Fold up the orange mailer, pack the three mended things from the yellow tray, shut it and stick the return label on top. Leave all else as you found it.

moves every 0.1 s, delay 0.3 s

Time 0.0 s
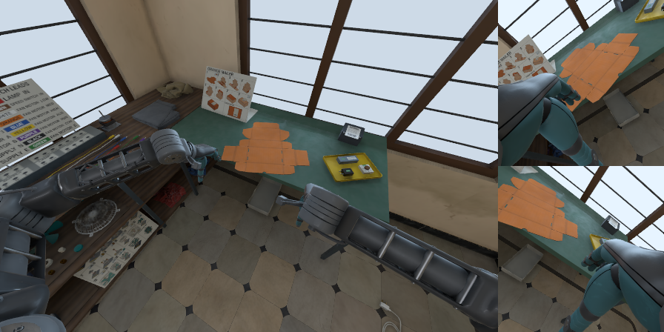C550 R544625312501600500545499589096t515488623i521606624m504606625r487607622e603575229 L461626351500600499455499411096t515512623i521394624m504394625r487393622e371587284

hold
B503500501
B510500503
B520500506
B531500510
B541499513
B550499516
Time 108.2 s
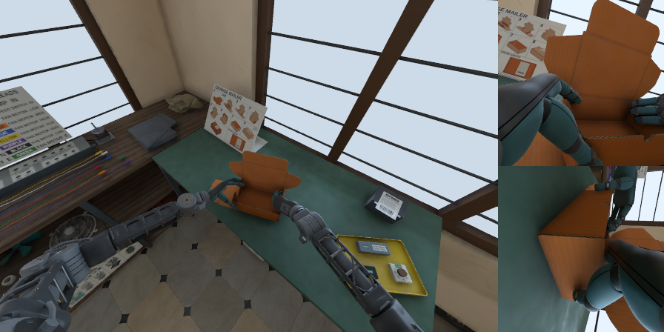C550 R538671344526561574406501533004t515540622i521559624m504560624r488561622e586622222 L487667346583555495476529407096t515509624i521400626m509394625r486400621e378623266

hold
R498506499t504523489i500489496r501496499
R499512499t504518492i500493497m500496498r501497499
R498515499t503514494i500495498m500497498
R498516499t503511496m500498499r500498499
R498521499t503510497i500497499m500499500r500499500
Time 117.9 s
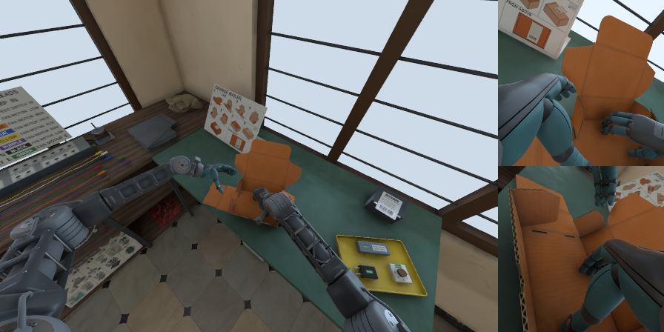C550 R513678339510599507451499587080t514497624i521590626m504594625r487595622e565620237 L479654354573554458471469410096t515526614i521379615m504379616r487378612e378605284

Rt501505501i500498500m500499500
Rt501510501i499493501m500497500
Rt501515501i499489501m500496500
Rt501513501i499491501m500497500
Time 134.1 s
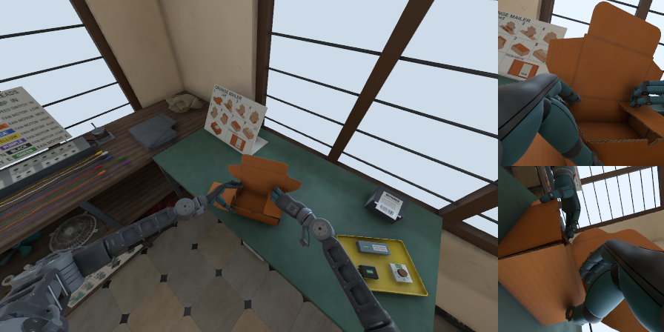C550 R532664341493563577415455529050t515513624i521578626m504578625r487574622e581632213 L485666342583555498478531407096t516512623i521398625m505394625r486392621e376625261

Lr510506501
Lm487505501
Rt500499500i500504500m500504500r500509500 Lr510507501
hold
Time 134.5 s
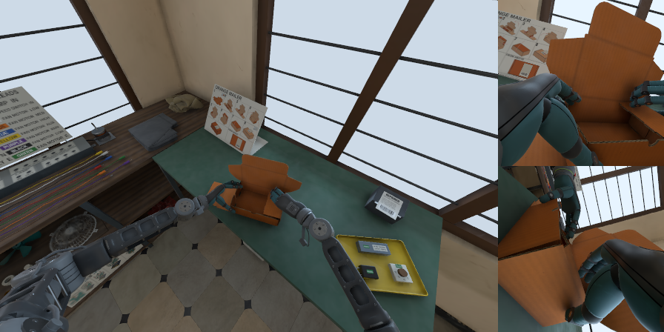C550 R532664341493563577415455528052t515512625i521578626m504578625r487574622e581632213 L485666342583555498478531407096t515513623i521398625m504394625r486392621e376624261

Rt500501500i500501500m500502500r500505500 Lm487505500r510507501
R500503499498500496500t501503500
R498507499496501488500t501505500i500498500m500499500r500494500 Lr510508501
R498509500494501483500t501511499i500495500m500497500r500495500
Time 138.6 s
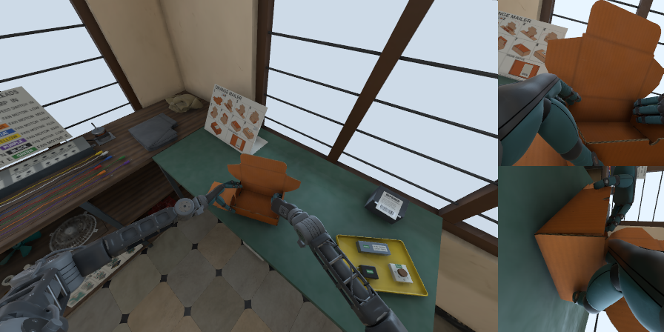C550 R536670340527561574406500534004t514538623i521556624m504557623r487558622e584628217 L485666342583555499478531407096t516511623i521397625m504393625r487392621e376624261

hold
R498504500 Lm482501499r512518502
R497510500t503521491i500492496m500495497
R496513500t503517494i500495498m500496498r501496498
R495512500t502514496i500497499m500497499r501497499 Lr512519503
R496516499t502512497i500498500m500499500r500499499 Lt500498501
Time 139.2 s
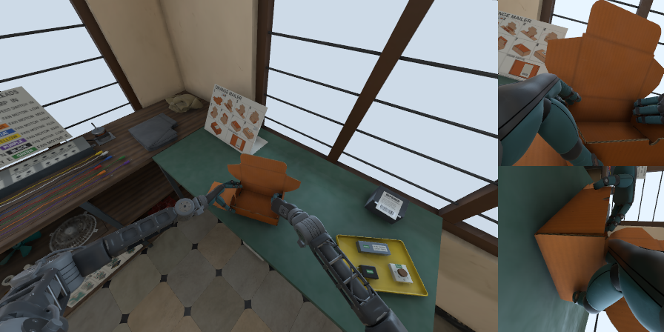C550 R536672340527561574406500534004t515537623i521555624m504557623r487557622e583628217 L485666342583555499478531407096t515511622i521397625m504393625r487391621e376624261

R496517499t504512496i500500501 Lr512519503
R497520499i500499499m500502501 Lr512519503
R498522498t504513496i500499499r500501501 Lm482501498r512519503
R499522497t504514496i500499499m500502501
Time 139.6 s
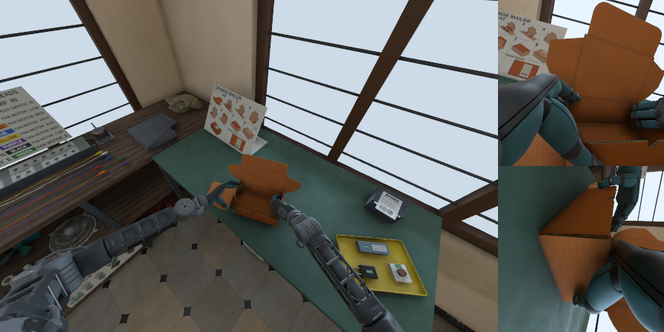C550 R535674341527561575406499534006t512534624i521554624m504555622r488555620e582629217 L485667342583555499478531407096t515511622i521397625m505393625r487392621e376625261

Rt505514496
Lm482500498
Rt505513496i500501500r500499500 Lm482499498
hold
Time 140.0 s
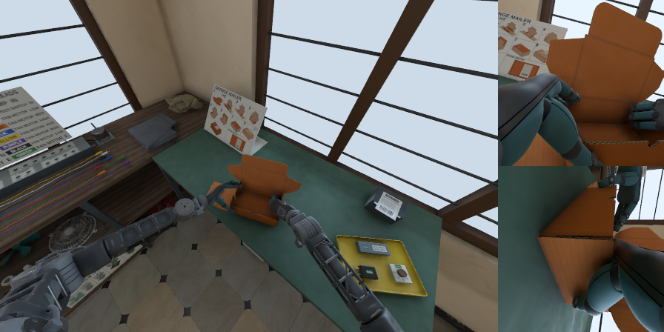C550 R535675341526563573406499535009t511531624i521554623m504557623r488556621e582628218 L485667342583555499478531407096t515512623i521397625m505394625r487392621e376625261

Rt505513497
Rr500499500
Lr512519503
Lm481498498
hold
Lm481498497
Lt500498500
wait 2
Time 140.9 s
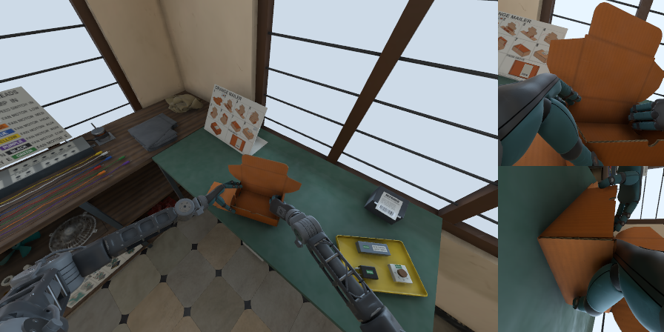C550 R535675341526564572406500535011t510530624i521555623m504557624r488555621e582628218 L485666342583555499478531407096t515511623i521397625m505394625r487392621e376624261

hold
Lr512520503
hold
Lm481498498
R500517496t506518495i500498500m500499500r500499500
R500511496t507529489i499492497m500496498r500498499
R500505496t508535485i499488495m500494498
R500499497t508535485m500495498 Lm481497497r512521502
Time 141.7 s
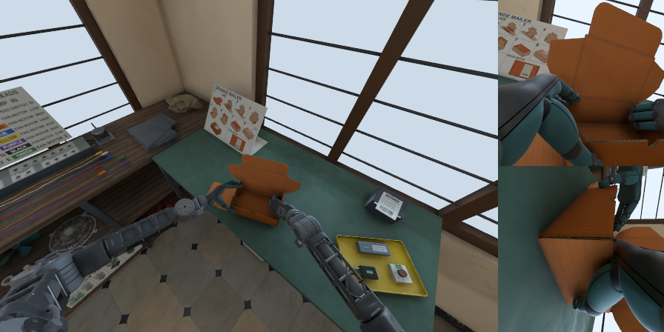C550 R535675341526564572406500535010t511531624i521555623m504557624r488555621e582628218 L485666342583555499478531407096t516511623i521397625m505393625r488392621e376624261

R499494497t508535484i500488494m500496498r501496499
R498494497t506533484i500489495
R498495498t505533484
Rr500495498 Lr511522503
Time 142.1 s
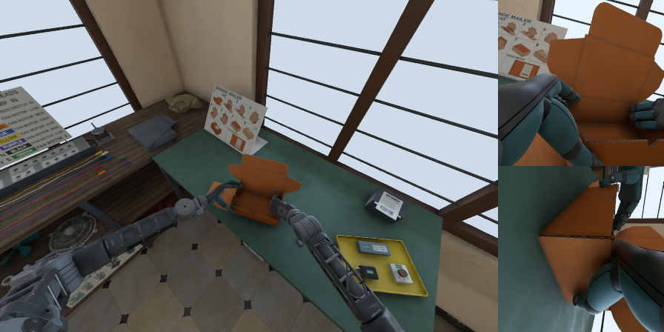C550 R535674340528564572406501535004t513534624i521553623m504554623r488554621e582628218 L485666342583555499478531407096t516510623i521397625m505393625r488392621e376624261

hold
Rt504533484
Rr501496498
Rt503533484
R498502499
R498506499r500495498 Lr511523503
R498509498 Lm481497498
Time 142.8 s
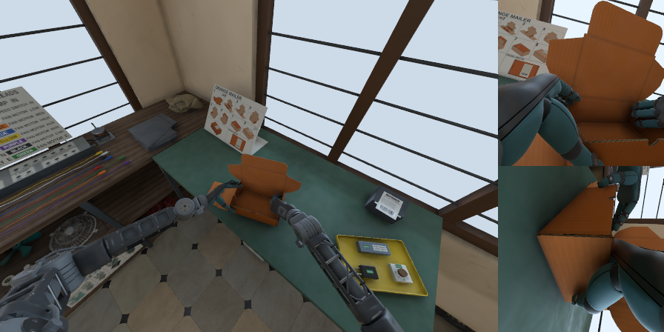C550 R535673340528563572407501536004t514534624i522552623m504554622r488554621e582629217 L485666342583555498478531407096t516510623i521396625m504393625r488392621e376624261

R498510498
R498514498r501497499
R498518498t503534484
R499519498t506534484r500498499
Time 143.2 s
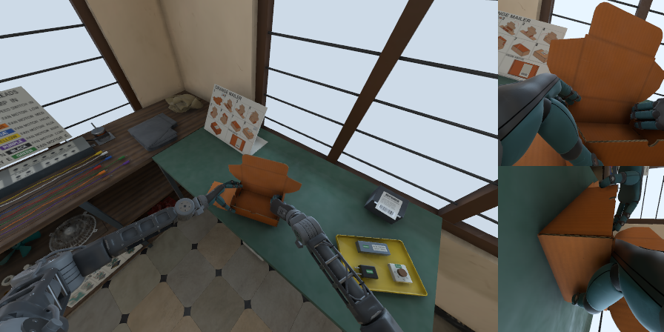C550 R535674340528563573406500535004t513534624i521552622m504553622r487553621e582629217 L485666342583555499478531407096t515510623i521396625m504393625r488392621e376624261

R499519498r500498499 Lr511523503
Lr511524503
hold
hold
R499521498t507533485i499491496m501498500
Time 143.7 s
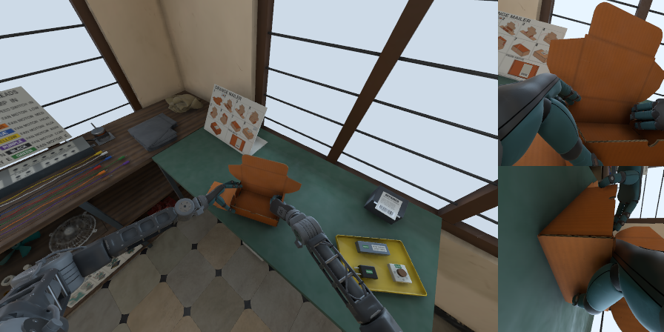C550 R535675341527564572407500535004t512533624i521551622m504553622r488553621e581629218 L485666342583555499478531407096t515510623i521396625m505393625r488392621e376625261

R499522498t506530487i499493497m500499500
R499523498t506528489i499494498 Lm481497497
Rt506527490i499495498m500500501
Rt506526490i499496498r500499500
Rt506525491
Lr511524503
Rt506524492i500497499 Lm481496497
R500522498m500501500r500500499 Lr511525503
hold
Rt506524492
R500521498t505521493i500499500m500501500
R500518498t505519494m500501500
R500516498t505517495i501500500r500501501
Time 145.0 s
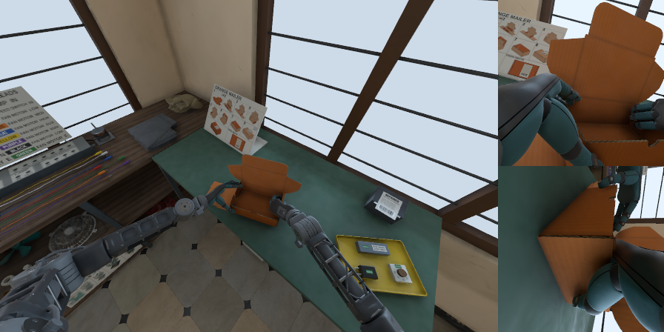C550 R535675340527564572406500535006t511532624i520552623m504555623r488553620e582628218 L485666342583555499478531407096t515511622i521395625m505393625r488392621e376624261

R500513498t505516495m500501500
R500511498t505515496i500501500m500501501
R500509498r500499500 Lr510525502
R500508498t504514496
Rm500501500
Lm481495497r510525503
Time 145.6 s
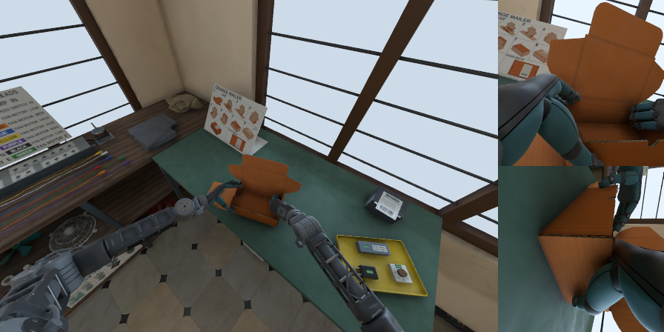C550 R535674340527564572406500535008t513532624i521553623m504556624r487554621e582628218 L485666342583555499478531407096t515511623i521395625m504393625r488392621e376624261

Rt502514496
R499509497
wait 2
R499511497
R499514497t503514496
R499517497
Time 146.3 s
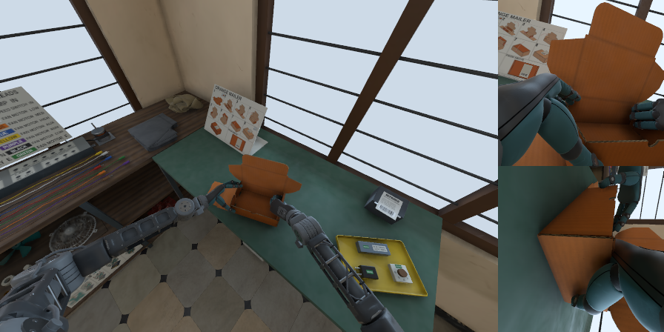C550 R535674341527563573406500535008t513532624i520554623m504557624r487554621e582629217 L485666342583555499478531407096t515511623i521395625m504393625r488393621e376625261

R500519497
R500521497
R500523497i500501500
R500523497
Lr510525504
Lm481495496
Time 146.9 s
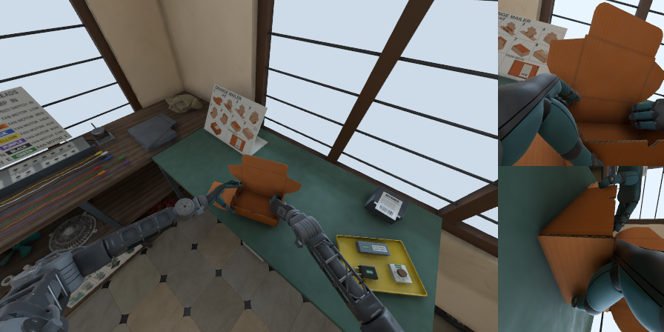C550 R535675341527564572406499535009t512531624i520553623m504557624r487553621e582628218 L485666342583555499478531407096t515511623i521395625m504393625r488393621e376625261

hold
hold
R501522496
R501520496 L502507496
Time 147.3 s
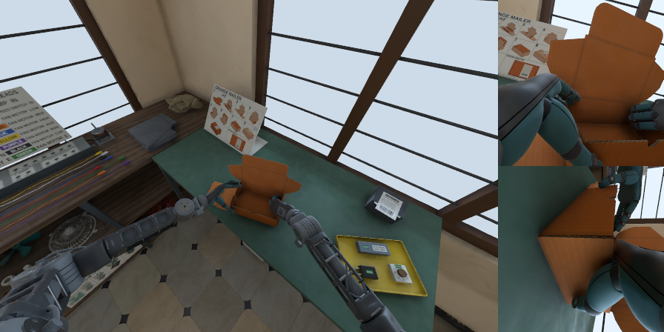C550 R535675341527565572406500535010t512530624i520554623m504557624r488553621e582628218 L485666342583555499478531407096t515511623i521395625m505393625r488393622e376625261

R501517496 L502505496r509524503
R501512496t504515496 L502503496t501498501
R501508497 L502502496m481495496
R500506497 L502501496
R500506497 Lm482494496
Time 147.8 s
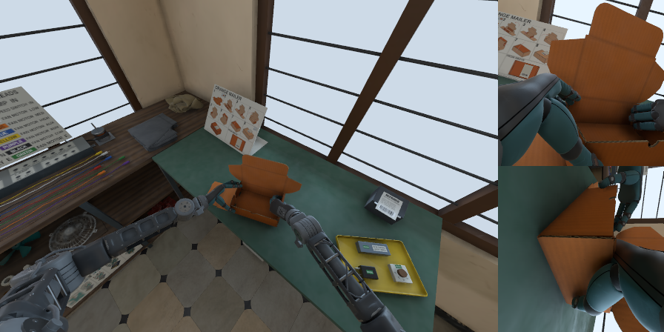C550 R535675341527565571406500535010t512531624i520554623m504557624r488553621e582628218 L485666342583556499478531407096t515511622i521395625m504393625r487393622e375623262

Lm483494496r512523502
Lt500498500m484493496
Lm485493496
Lr513523502
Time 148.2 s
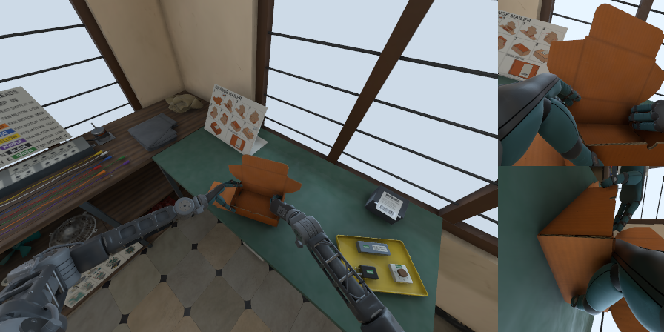C550 R535674341527563573406500535009t514531625i520554623m504557624r488553621e582628218 L485665342583556498478529407096t516510623i521395625m502394625r485393622e375622263

Lm486492496
Lr514523502
hold
R500511497t502513497i500500501 Lm487492496
R500514497
R500517496t502513497 Lm488491496r515523502
R500520496t502513497
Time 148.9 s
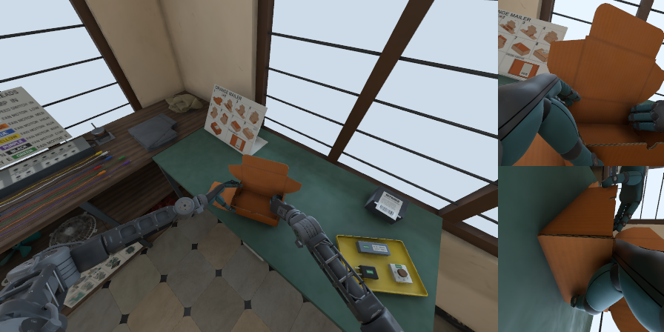C550 R535674341527563573406500535009t514531625i520554623m504557624r488553621e582628218 L485665342583556498478529407096t516510623i521395625m502394625r486393622e375622263

R500523496i500501500 Lm488491497r515522501
R501526496t503513497m500501500
Rr500501500 Lm488491496
Lm488490496r515522502
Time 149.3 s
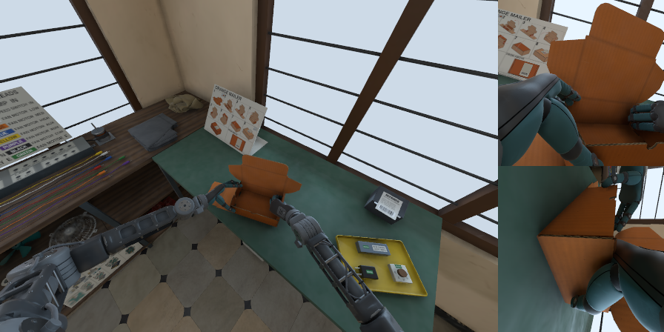C550 R535675341527564572406500535011t513530625i520554624m504557624r488553621e582628218 L485666342583556498478529407096t516510623i521395625m503394625r486393622e375622263

Rt504513497 Lm488490496
Lt499498500m488490496
hold
hold
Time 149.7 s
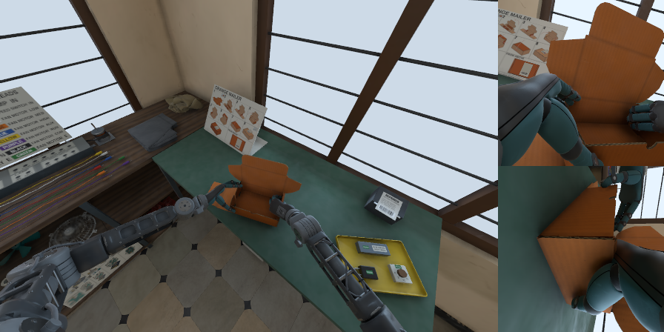C550 R535676341526565571406500535012t511530625i520555624m504558624r488554621e582627219 L485666342583556498478529407096t516510623i521395625m504394625r487393621e375622263

Lt499498501r515521502
Lt499499501
hold
hold
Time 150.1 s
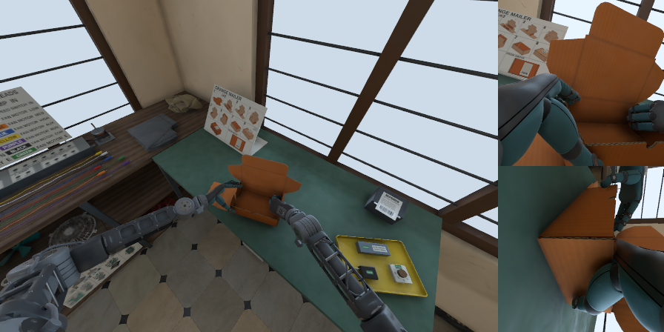C550 R535676341526565571406500535012t511530625i520555624m504558624r488554621e582627219 L485666342583556498478529407096t516510623i521395625m504393625r487393621e375622263

Lt499498500
Lm488490496
Lr515521503
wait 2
L502502496m487491495
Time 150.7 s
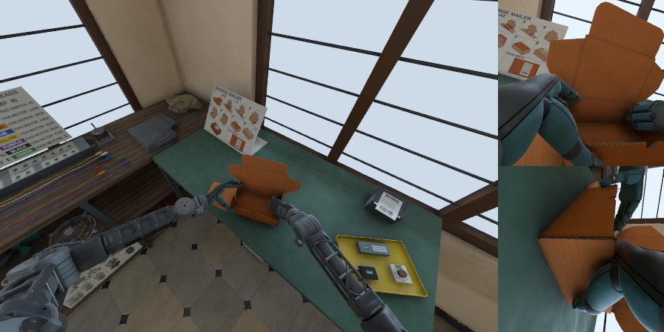C550 R535676341526565571406500535012t511530625i520555624m504558624r488554621e582627219 L485666342583556497478528407096t515510623i521395625m504393625r488393621e375621263

hold
hold
hold
R501518493 Lm487492496r514521502
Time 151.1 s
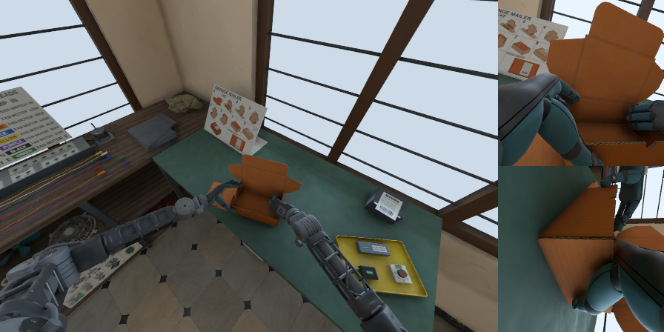C550 R535676341526565571406500535012t511530625i520555624m504558624r488554621e582627219 L485666342583556497478528407096t515510623i521395625m504392624r488393622e375621263

R501512493t505515496i500499500m500499500 Lt499500500i500497499r514520501
R501506494t505515496 L502501496
R500502494t505515496 L503500497t499501501m487491496r515518501
R500502495i500499499 L503500498
R500503496 L500502501r507506499
L498502501t501500500m491500499r506502499
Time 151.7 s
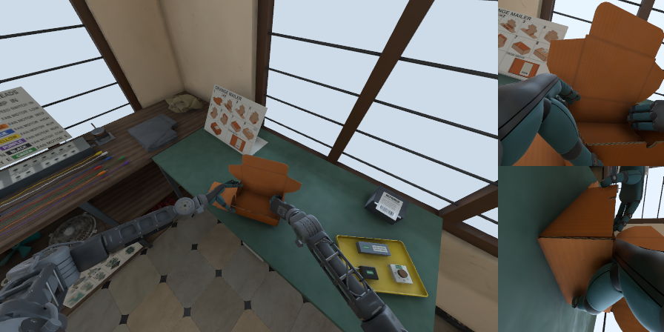C550 R535675341527564571406501535009t513531625i520555624m504557624r488554621e582628218 L485665342583556497478529407096t515510623i521393624m504389623r494398622e375621264

R499504496t501512496i500499500 Lm492502499r506497499
Lm495502500r505495499
Lt502500500m496504501r505491498
Lm497505502r504489498
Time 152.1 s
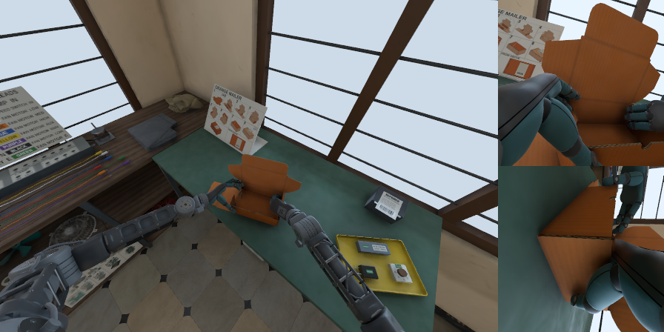C550 R535674341528563573406501535008t515533625i520555623m504557624r487555621e582628218 L486664341583555495476529407096t514513623i521393624m498385622r496410623e375622264

Lm498506502r503487497
Rt500512496 Lm498507502r502487497
Lt500499500m497508502r500485496
Lm498509502r499485495
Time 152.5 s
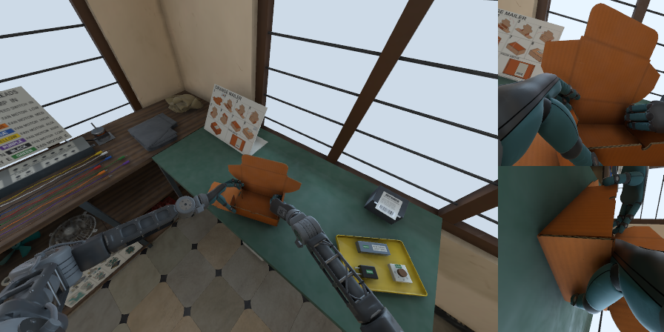C550 R535674341528562573406501535008t515533624i520555624m504557624r487555621e582628218 L486664341583555495476529407096t516514622i521393624m499385622r497403623e375622264

Lt499498501m498510503r498485495
Lt499499500i500498498m499510502r497484494
R499505496r500498499 L498501501t499503498i500496498m499509502r495486495
R499507497 L499498501i500498499m502508502r495492497
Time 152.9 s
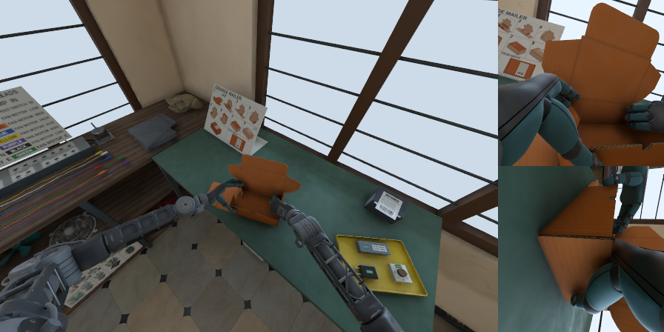C550 R535674341528562573406500535008t515533624i520555624m504557624r487555621e582628218 L486665341583555495476528407096t516513622i521393624m500385622r496397622e375621264

R499508497 L500495501t500507495i500492496m502500499r497494497
L500493500t500504497i500493497m502498499r498500499
Rt500512497 L495487499t500506497i500489494m501493496r498494496
L487478499i500491495r498494496
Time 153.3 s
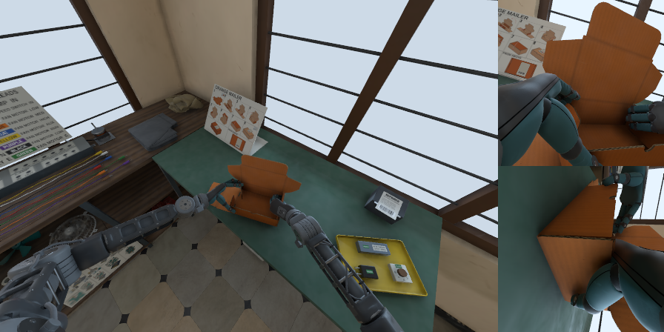C550 R535674341527563573406500535008t515533624i520555624m504557624r487555621e582628218 L486664342583555496477528407096t515516621i521393624m502391624r490388619e374620265

Ri500498500m500499500 L473473501r499496498
L459473505500502501500e478481483
Ri500498499r501498499 L457480507502505504500e482483485
Rr501497499 L466487507504510509500e488481497
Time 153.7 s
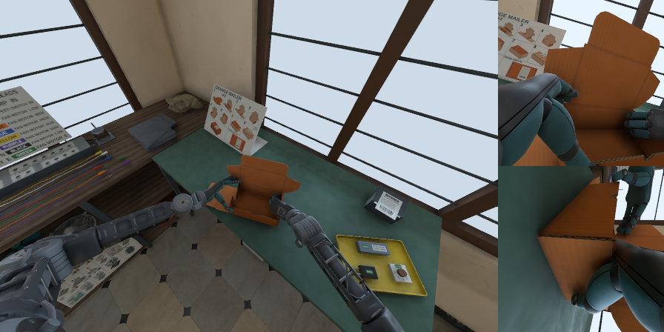C550 R535674341527563573406500534007t514534624i520555624m504557624r487555621e582628218 L483657342583555496477528407096t515522617i521386620m504384620r487383615e369612266

L478493507505513512500e494481508
L484496506505514513500e498481514
Rt500510497 L487497505506515514500
L488498505506515514500
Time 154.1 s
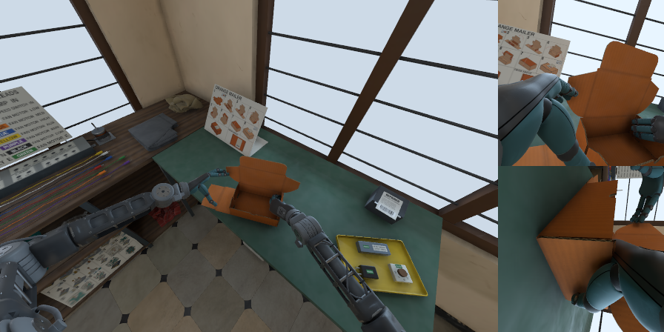C550 R534674341526563573406500534006t514535624i521555624m504557624r488556621e582628218 L467650345578562490466528410096t515523617i521385620m504383619r487382615e364605264

L488498505506514514500
L488499504506514514500
L488498504506514514500
L488499505506514513500
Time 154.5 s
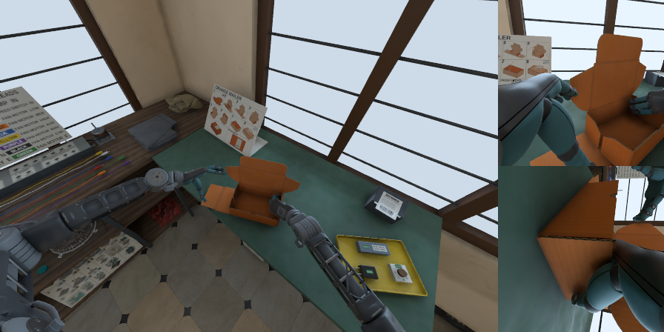C550 R534675341526563573406500534006t514535624i521555624m504557624r488556621e582628218 L462650347561577481443527422096t515523617i521385620m504383619r487382615e364598270

L488498504505514513500
L488499504505515514500
L488498504506514514500
L489499503506514513500
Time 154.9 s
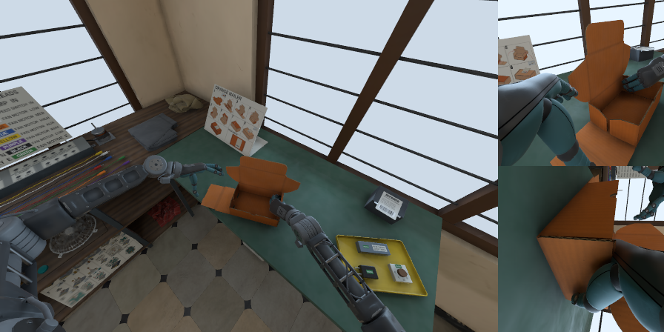C550 R534675341526563573406500534006t514535624i521555624m504557624r488556621e582628218 L456649349542588478425520437096t515523617i521385620m504383619r487382615e366597274

L491499502504511511500
L494500501503508507500
L497500500502504504500
hold
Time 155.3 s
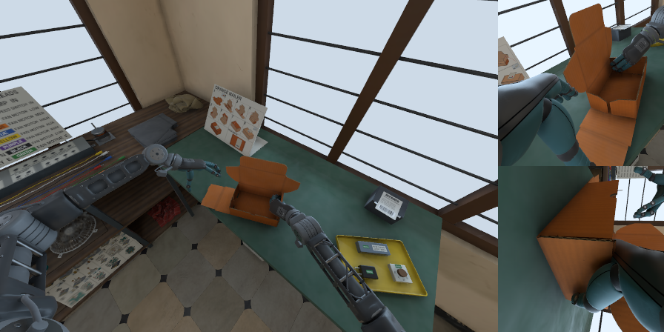C550 R534675341526563573406500534006t514535624i521555624m504557624r488556621e582628218 L450649351520596479411509455096t515523617i521385620m504383619r487382615e369597278

hold
L500501499
hold
R502508497t500511496i500497499m500498499
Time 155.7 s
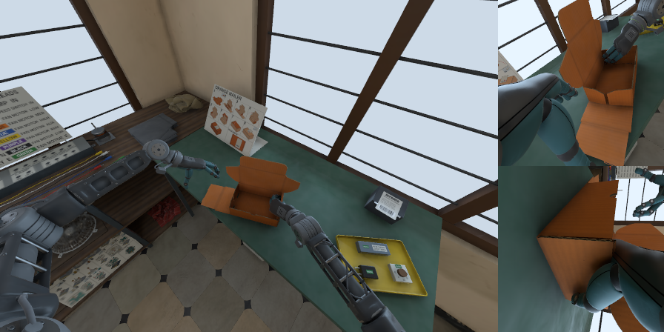C550 R534675341526563573406500534006t514535624i521555624m504557624r488556621e582628218 L449648351514597481408505460096t515523617i521385620m504383619r487382615e370597279

R502510497t500512496i500496499
R502513497t500513496i500495499m500497499
R503516496
R503518496t503515495m500498500r500499500
R504521496
R504523496
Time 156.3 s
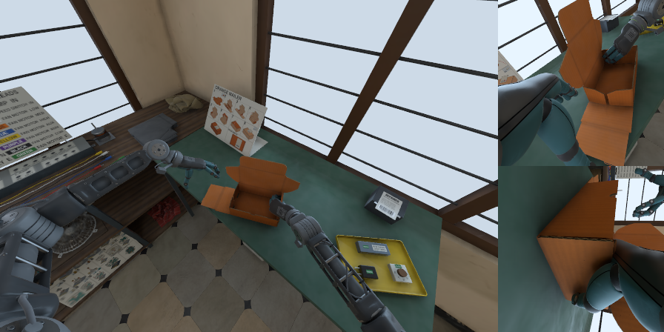C550 R534675341526563573406499534005t514534624i521554624m504555624r488556621e582628218 L449649352514597481409505460096t515523617i521385620m504383619r487382615e370597279

R504524496r500498499
R504525496
R504525496t504515495
hold
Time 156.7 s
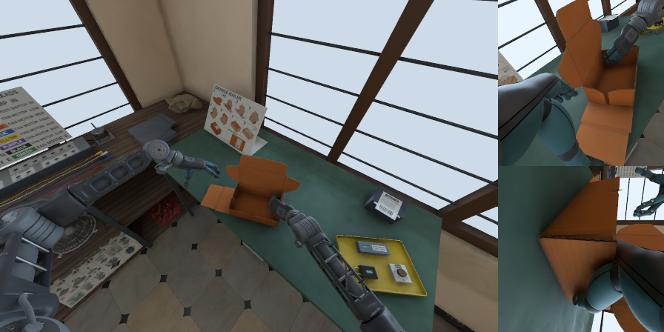C550 R534676341526563573406499534005t512534624i521554624m504556624r487556622e582628218 L449649352514597481409505460096t515523617i521385620m504383619r487382615e370597279

hold
hold
R504521496t505513496i500498499m500500499r500499500
R504517497t504509498i500499500
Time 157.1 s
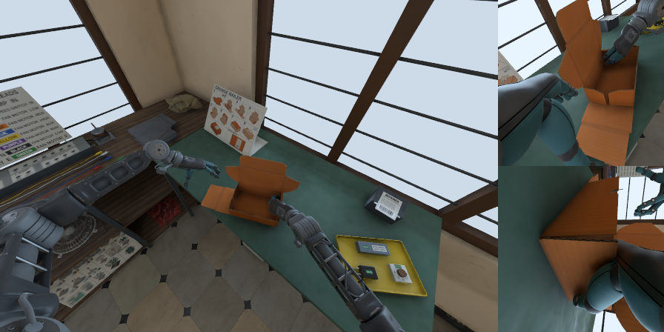C550 R534676341526564572406499534005t511534624i521554624m504555624r487556621e581628219 L449649352514597481409505460096t515523617i521385620m504383619r487382615e370597279

R504513497t501503500m500499500
R504510498t500498500i500501500m500501500r500501500
R504507499t500496500i500503500m500503501r500503500
R504503499t500500499i500500499m500501500r500500499
R503499499t500499500i500502500m500502500r500502500
R502493498t500495500i500507500m500506500r500508500
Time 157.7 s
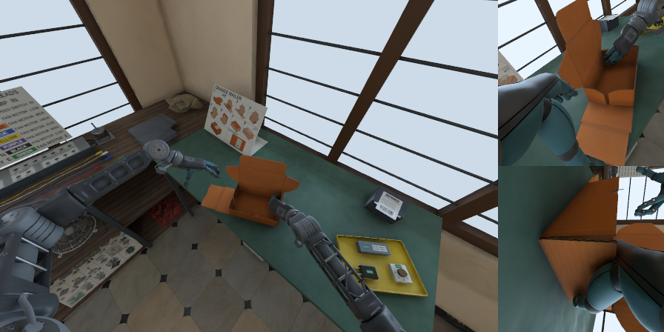C550 R534676341526564572406500534008t511532624i521555624m504556624r487557622e582627219 L449648352514597481409505460096t515523617i521385620m504383619r487382615e370597279

R500475493t502490500i500511501m500510500r500510500
R497457488501500500500t503494500i500508501m500507501
R494456489496501502500t503494500i500509501m500508501r500508500
R491467492491503505500i500507500m500506500e501496505
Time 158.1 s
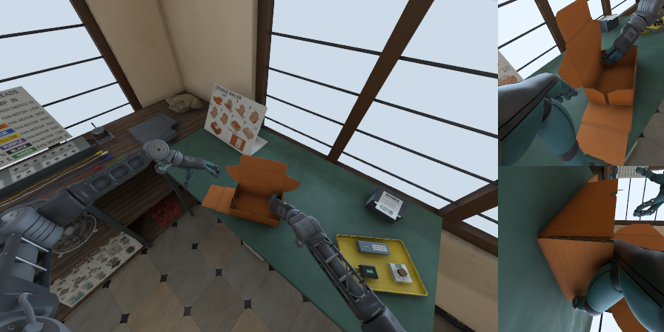C550 R535673341527562574406500534017t511529624i521560624m504561624r487562621e583628217 L449648351514597481409505460096t515523617i521385620m504383619r487382615e370597279

R488480497487505507500t501496500i500507500m500507500r500507500
R485491500484507509500t501496500i500505500m500505500
R486496502483507509500t500495500i500505500m500505500r500505500
R486497503483507509500t500495500i500506500m500505500r500505500
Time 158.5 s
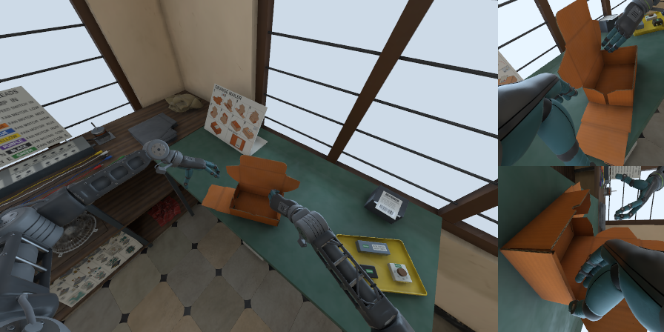C550 R532657336526569568407499537034t514522624i521571625m504571625r487572621e585626218 L449648351514597481409505460096t515523617i521385620m504383619r487382615e370597279

R487497502483507509500t500495500m500504500
R487497502482507509500t500495500i500505500m500505500r500505500
R487498502482507509500t500496500m500504500
R487497503483507509500t500496500i500504500m500504500r500504500
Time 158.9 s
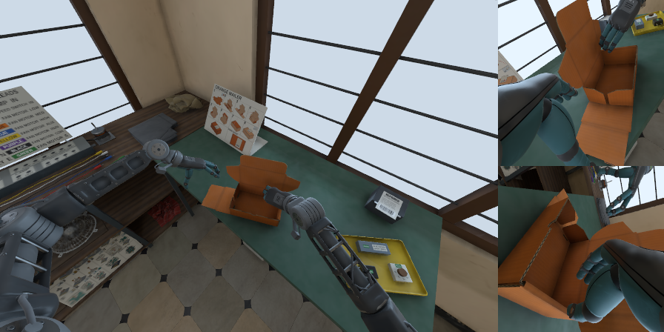C550 R526656336522585547411497546046t515516624i521578625m504577625r487578621e579623226 L449648351514597481409505460096t515523617i521385620m504383619r487382615e370597279

R489498502486506508500
R492498501490504506500
R496500500494502503500
hold
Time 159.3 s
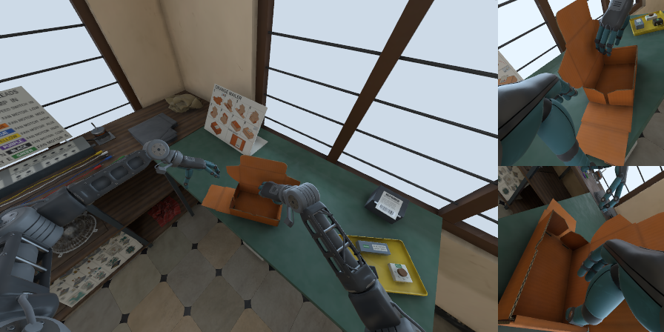C550 R521655336514596523417499556056t515511624i521582625m504582625r487583621e572620234 L449648351514597481409505460096t515523617i521384620m504383619r487382615e370597279

hold
hold
hold
hold
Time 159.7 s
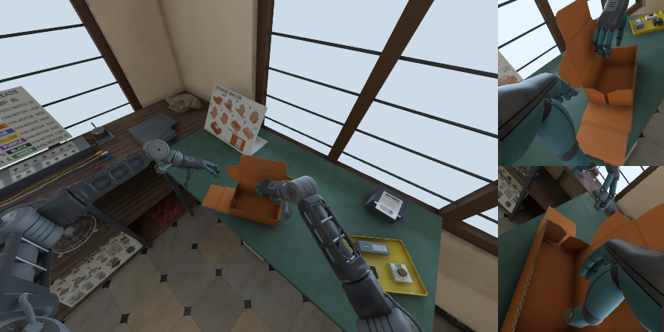C550 R519655336511598516418500558057t515511624i521583625m504583625r487583621e571619235 L449648351514597481409505460096t515523617i521384620m504383619r487382615e370597279

R500500501
hold
R500500501
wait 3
Lt505497502i501496497
Lt532477505i502488492m500494499r500498500
Lt557445496i503483488m500483496r499492497
Lt557416476i505478483m500473490r497482490
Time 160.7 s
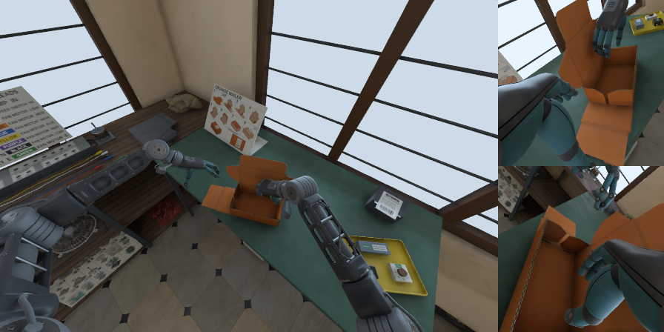C550 R519655336511598516418500558057t515511624i521583625m504583625r487583621e571619235 L449648351514597481409505460096t516522617i521384620m504383619r487382615e370597279

Lt522405457i505479481m501471484r496479486
Lt488425461i503489489r497486490
Li501495495r498493493
Lt486484491i500501501m500499499
